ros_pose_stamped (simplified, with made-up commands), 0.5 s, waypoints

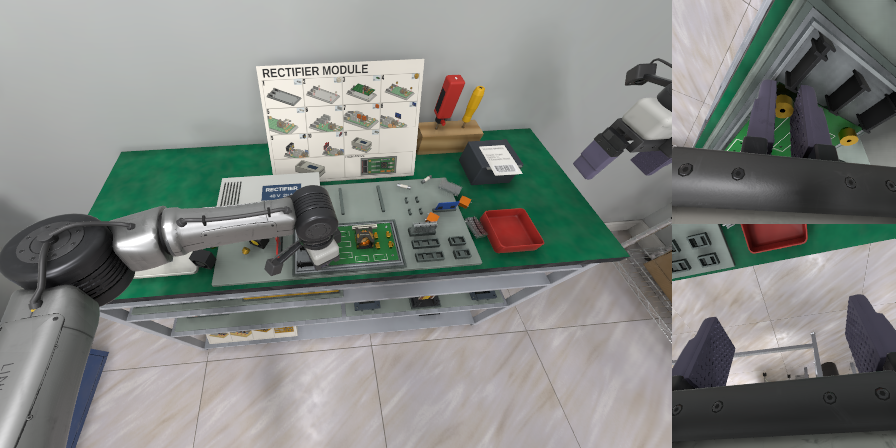R 506 -494 281, 0 0 -100, 0 -100 0, 94. L 492 9 49, 0 0 -100, 92 40 0, 16. Camera 230 -6 586, 55 -5 -84, -9 -100 0
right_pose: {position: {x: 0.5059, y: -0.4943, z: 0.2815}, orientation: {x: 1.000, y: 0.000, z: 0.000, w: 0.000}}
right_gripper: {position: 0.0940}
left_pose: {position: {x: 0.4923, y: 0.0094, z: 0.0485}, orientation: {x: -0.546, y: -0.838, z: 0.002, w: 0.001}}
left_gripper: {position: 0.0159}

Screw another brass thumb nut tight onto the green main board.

right_pose: {position: {x: 0.5061, y: -0.4946, z: 0.2819}, orientation: {x: 1.000, y: 0.000, z: 0.000, w: 0.000}}
left_pose: {position: {x: 0.4933, y: 0.0103, z: 0.0485}, orientation: {x: -0.627, y: -0.779, z: 0.000, w: -0.003}}
left_gripper: {position: 0.0309}
